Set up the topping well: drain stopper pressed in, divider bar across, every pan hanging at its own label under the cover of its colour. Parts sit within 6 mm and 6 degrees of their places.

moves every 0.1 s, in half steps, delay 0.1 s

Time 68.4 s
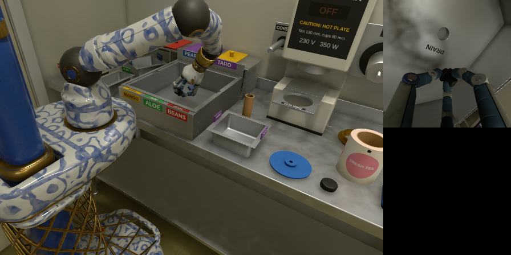C534 R493628505455585529429447547019t500480646i515509647m487508647e499535419

R500504500
hold
hold
hold
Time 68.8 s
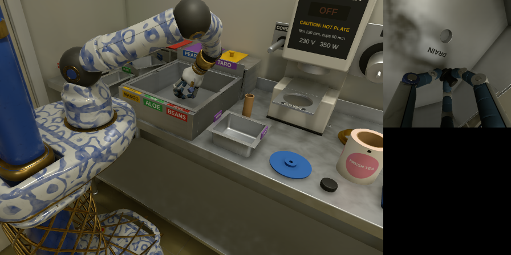C534 R493630504455585529429447547019t500480646i515509647m487508647e500536419

R500500500
R499504502501502498500
R499506502
R498506499
R500506500
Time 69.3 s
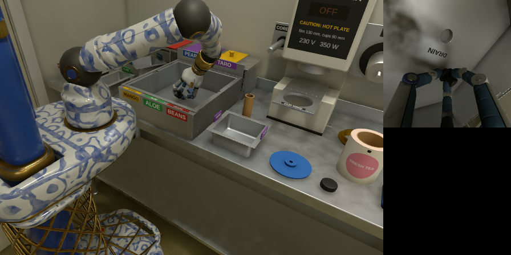C534 R493631505456585530429447547019t500480646i515509647m487508647e500536419

R500506500
R500506500
R500506500
R500506500
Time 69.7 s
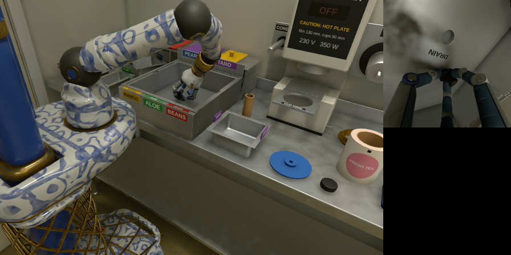C534 R492632505456585530429447547019t500480646i515509647m487508647e500536420

R500506500
R501508498
R500498500i488493493m512493493
R500498500
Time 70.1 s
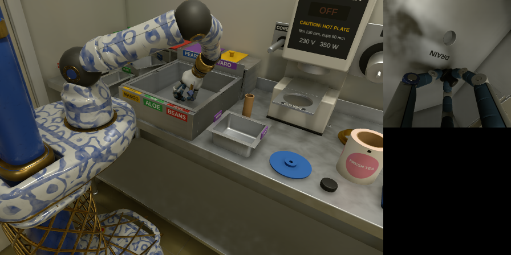C534 R493633504456585530429447547019t500482645i516509647m487508647e500537420

hold
hold
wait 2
Rt500501500i503502500m497502500
Rt500501500
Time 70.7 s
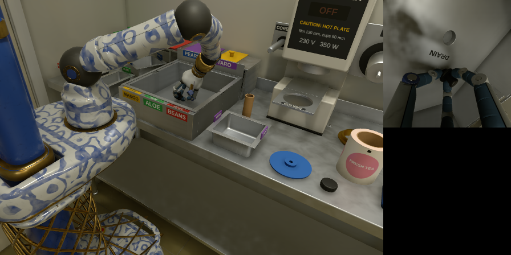C534 R493633505456585530429447547019t500481646i516509647m487508647e500537420

Rt500501500
Ri503501500m496501500
Rt500499500i503501499m497501499
Ri503502499m497501499
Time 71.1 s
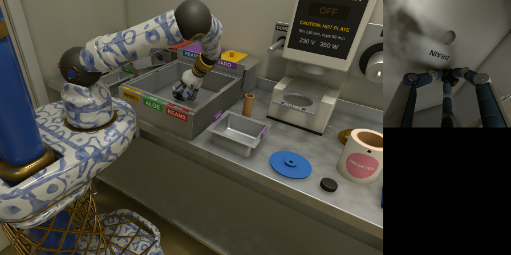C534 R493633505456585530429447547024t500482646i519511647m483510647e500537420

Ri504502500m497502500
Ri504503500m496502500
Ri504503500m496502500
Ri504503500
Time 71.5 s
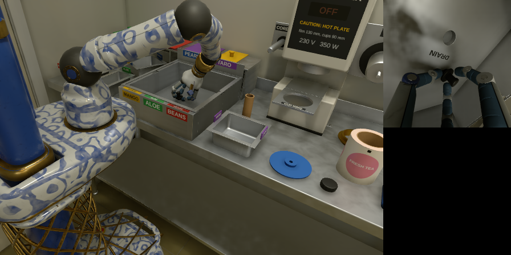C534 R493633505456585530429447547030t500481646i523513646m480512647e500537420

Ri505503500m496502500
Ri505503500m496502500
Rm496502500
R504500497m496502500
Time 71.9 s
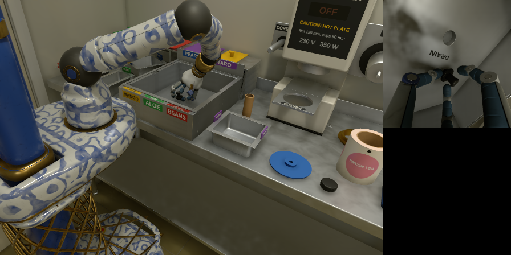C534 R493633505456585530429447547037t500481646i528516646m476514647e500537420

R507500495m495503500
R508500493
R508500493
R510498494
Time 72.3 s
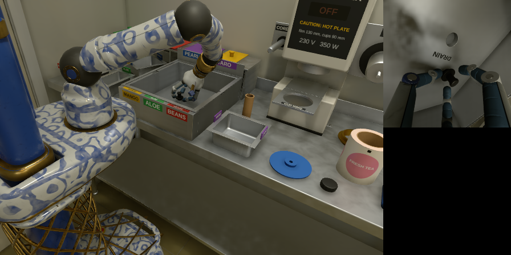C534 R494633503456585530429447547042t500481646i529517646m471517647e500537419

R510498494
R506494496
R504488497
R501478498
